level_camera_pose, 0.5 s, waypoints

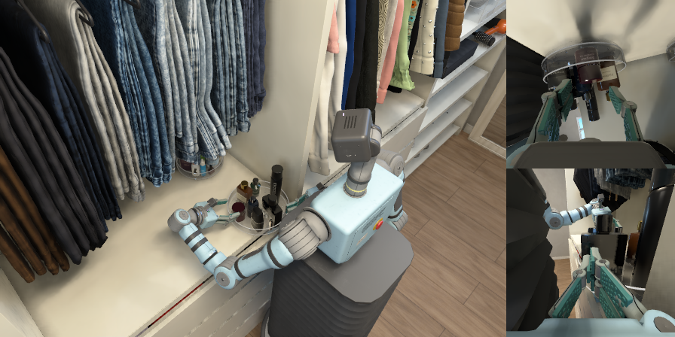R 169 1304 976, -89 -3 -45, -45 0 89, 0. L -66 1267 942, 67 48 56, -55 -19 81, 63. Camera 1377, 2 74 67, 100 -2 0
R542826494411497455455500589000 L483817485567548556445481581063

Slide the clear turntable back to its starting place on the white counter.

L484818480544562564478438575063
